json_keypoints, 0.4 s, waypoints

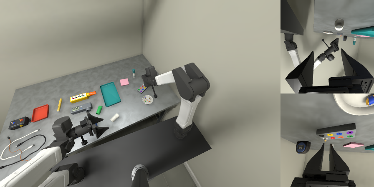R 500 -249 55, 71 7 -70, -8 100 2, 16. L 259 127 104, 28 -91 -31, 91 36 -20, 75. Camera 21 -24 695, 53 -19 -83, -34 -94 0
{"right": {"points": [414.8, -257.2, 138.9, 501.3, -267.0, 54.3, 498.5, -231.3, 54.9]}, "left": {"points": [225.3, 235.9, 141.8, 302.8, 144.2, 94.5, 216.1, 110.3, 113.6]}}

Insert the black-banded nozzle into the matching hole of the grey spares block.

{"right": {"points": [343.0, -244.9, 155.2, 397.5, -259.6, 47.8, 396.0, -223.8, 48.1]}, "left": {"points": [225.3, 235.9, 141.9, 302.8, 144.2, 94.6, 216.2, 110.3, 113.7]}}
